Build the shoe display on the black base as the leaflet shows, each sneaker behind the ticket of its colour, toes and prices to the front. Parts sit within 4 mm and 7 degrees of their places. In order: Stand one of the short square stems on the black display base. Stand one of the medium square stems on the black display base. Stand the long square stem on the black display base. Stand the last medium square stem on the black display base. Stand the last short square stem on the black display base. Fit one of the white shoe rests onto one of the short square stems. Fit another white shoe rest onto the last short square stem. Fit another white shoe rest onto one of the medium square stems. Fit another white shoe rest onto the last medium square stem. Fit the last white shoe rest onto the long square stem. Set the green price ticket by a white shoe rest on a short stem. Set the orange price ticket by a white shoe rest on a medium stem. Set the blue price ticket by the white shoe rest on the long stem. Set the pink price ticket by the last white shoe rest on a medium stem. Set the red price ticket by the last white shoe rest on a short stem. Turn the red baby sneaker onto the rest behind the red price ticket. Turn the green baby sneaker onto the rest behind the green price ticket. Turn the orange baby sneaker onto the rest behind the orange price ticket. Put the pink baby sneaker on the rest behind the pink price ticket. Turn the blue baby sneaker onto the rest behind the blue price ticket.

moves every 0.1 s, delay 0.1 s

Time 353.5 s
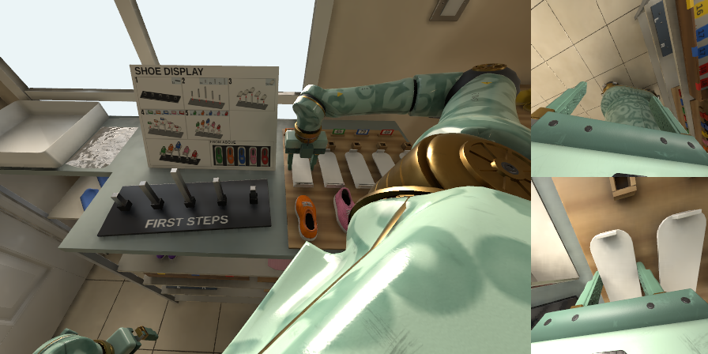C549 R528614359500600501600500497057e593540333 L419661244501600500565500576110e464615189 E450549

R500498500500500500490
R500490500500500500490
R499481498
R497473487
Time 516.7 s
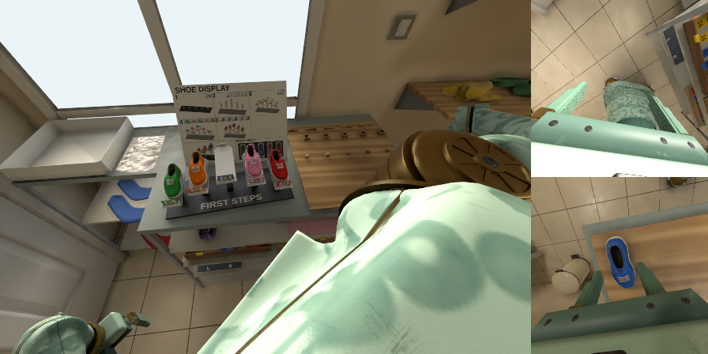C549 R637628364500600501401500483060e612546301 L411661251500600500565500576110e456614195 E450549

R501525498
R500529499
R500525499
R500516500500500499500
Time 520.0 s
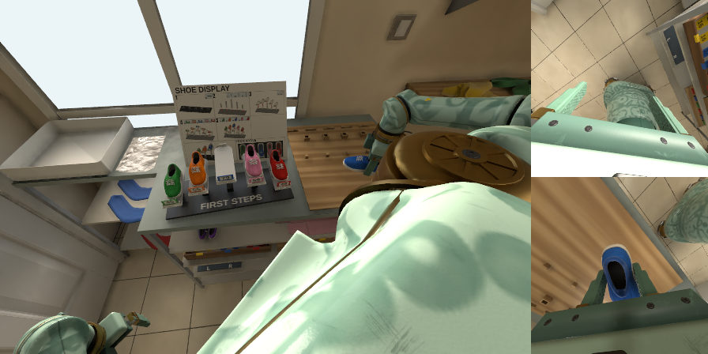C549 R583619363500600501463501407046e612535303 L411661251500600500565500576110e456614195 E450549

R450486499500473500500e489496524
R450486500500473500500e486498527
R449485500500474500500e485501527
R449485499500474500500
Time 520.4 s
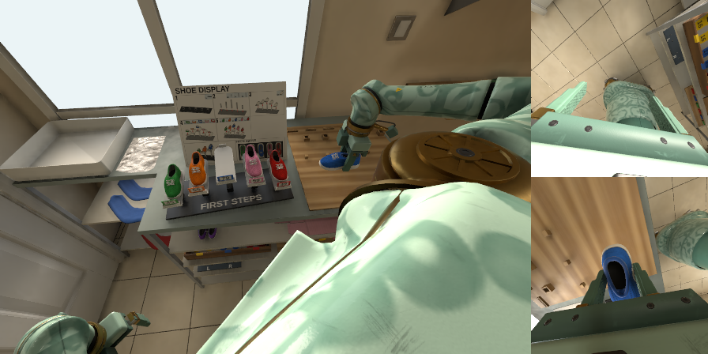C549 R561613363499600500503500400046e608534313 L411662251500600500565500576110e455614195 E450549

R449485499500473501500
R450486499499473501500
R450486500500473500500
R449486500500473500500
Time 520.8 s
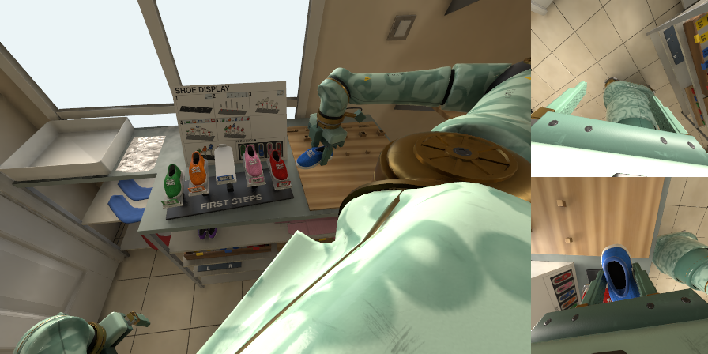C549 R539606363499600500542500409046e599535326 L411662251500600500565500576110e455614195 E450549

R449485499500474500500
R450485499500474500500
R450486500500473500500
R450486499500474501500
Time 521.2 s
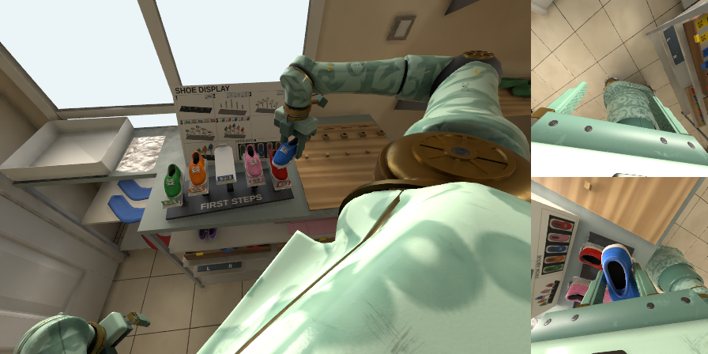C549 R517600363500600500575500433046e585537339 L411662251500600500565500576110e456614195 E450549

R450486499500474501500
R450486499501473501500e454497520
R450490499501473500500e453496517
R450493500501474500500
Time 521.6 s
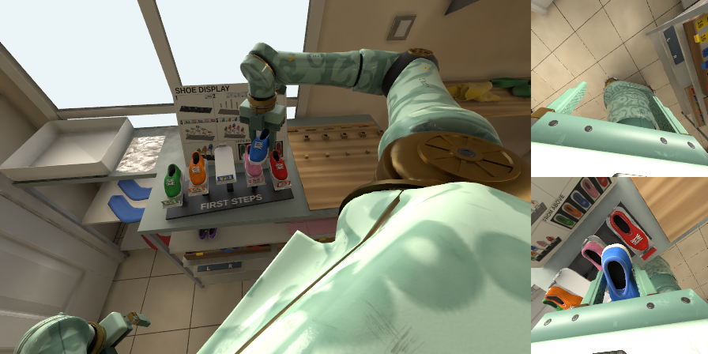C549 R495594363500600500595500468046e566538349 L411662251500600500565500576110e456614195 E450549

R451496499500475501500
R455497499500476501500
R465500499500480501500
R477503500501486501500
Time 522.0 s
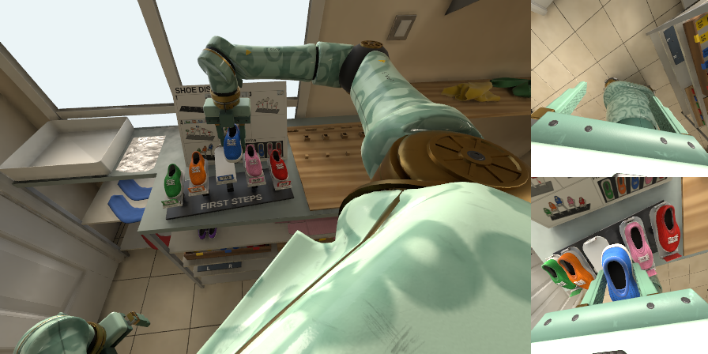C549 R474592363500600500600500506046e546537354 L411662251500600500565500576110e456614195 E450549

R487507500501493501500
R494509500
R499507500500500500500
hold
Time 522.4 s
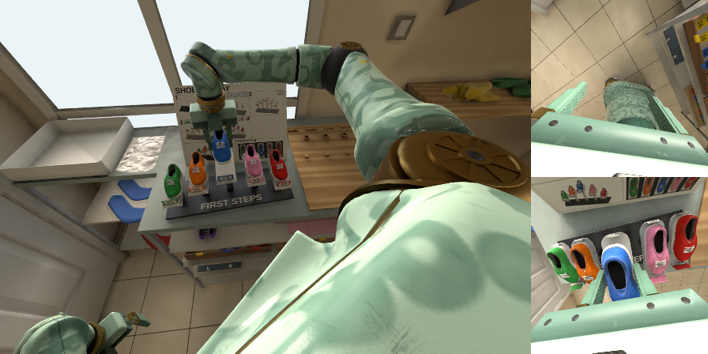C549 R467594363500600500598500520046e539538354 L411662251500600500565500576110e456614195 E450549

hold
hold
hold
R500509501499500500500
R500518502
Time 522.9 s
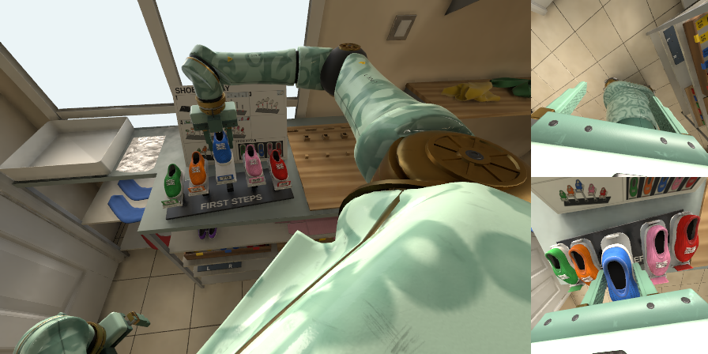C549 R467596363500600500598500519046e539539354 L411662251500600500565500576110e456614195 E450549

R500519501
R500513501500500500500
R501509501
R500506502
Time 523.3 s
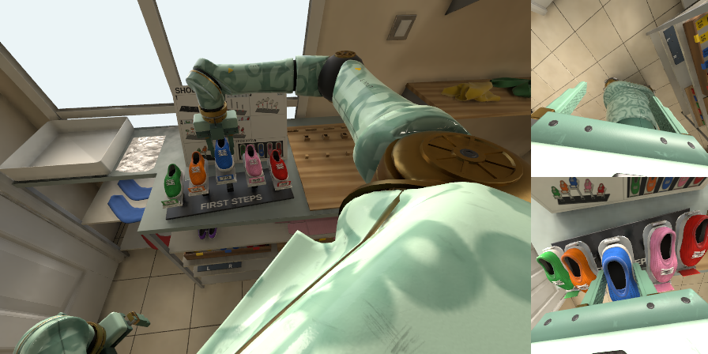C549 R467602364500600499598500520046e539542354 L411662251500600500565500576110e456614195 E450549

R500504502
R500504500
R500503500
R500502500500500500514
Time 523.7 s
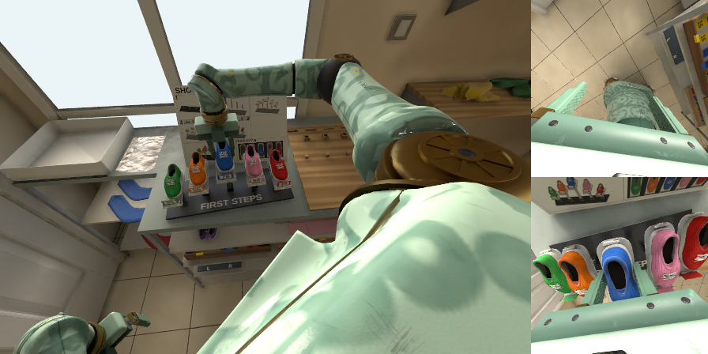C549 R467605365500600499598500519046e538543354 L411662251500600500565500576110e456614195 E450549

R500501500
hold
hold
R500498500
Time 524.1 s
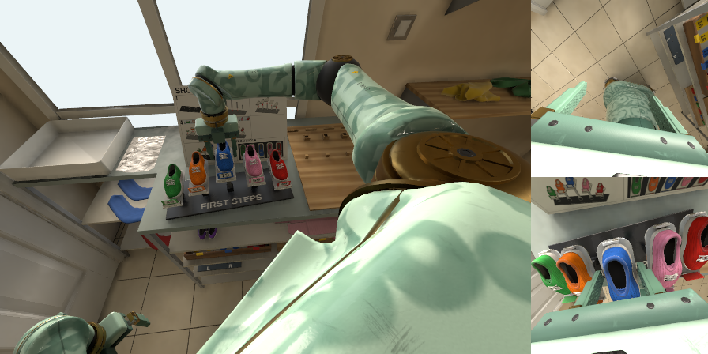C549 R467606365500600499598500519060e538544354 L411662251500600500565500576110e456614195 E450549

R500491500
R500481500
R500467500
R500455500
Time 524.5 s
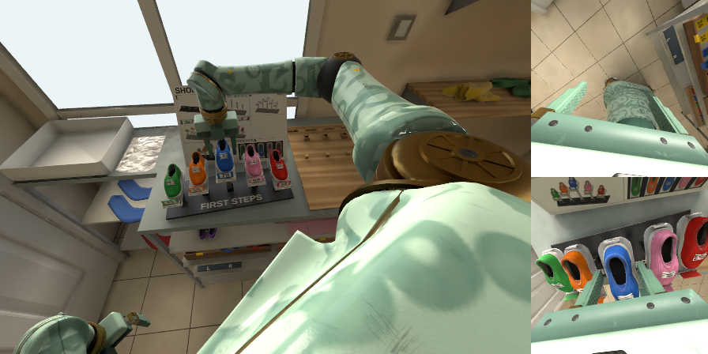C549 R467602365500600499598500519060e538542354 L411662251500600500565500576110e456614195 E450549

R500454499
R500460499
R500471500
R501482500
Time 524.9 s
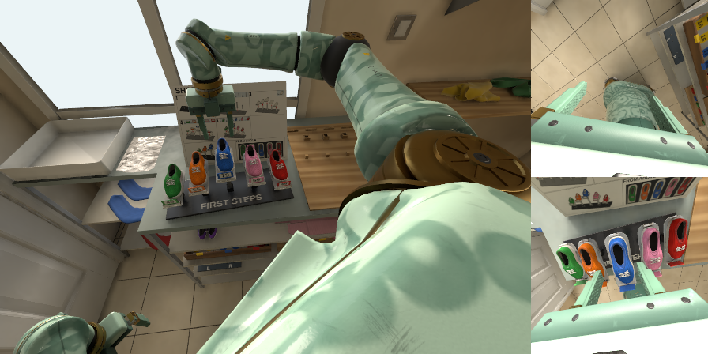C549 R467584365500600499598500519060e539533354 L411662251500600500565500576110e456614195 E450549

R501492499
R500497499
hold
R500500500
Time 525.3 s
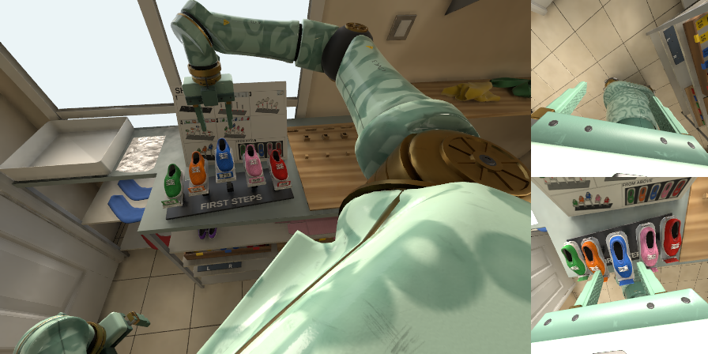C549 R467579365500600499598500519060e538531354 L411662251500600500565500576110e456614195 E450549

hold
hold
hold
hold
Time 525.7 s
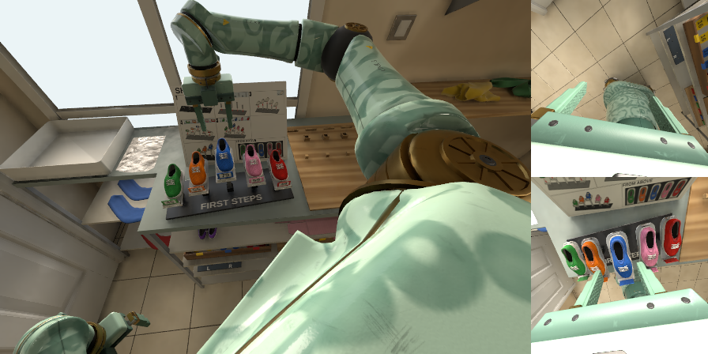C549 R467579365500600499598500519060e538531354 L411662251500600500565500576110e456614195 E450549

hold
hold
hold
hold
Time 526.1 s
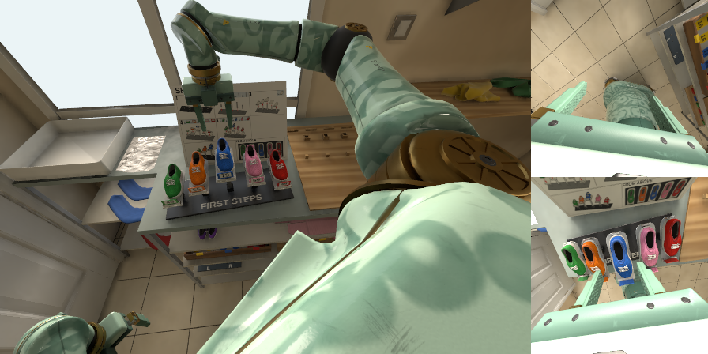C549 R467579365500600499598500519060e538531354 L411662251500600500565500576110e456614195 E450549

done
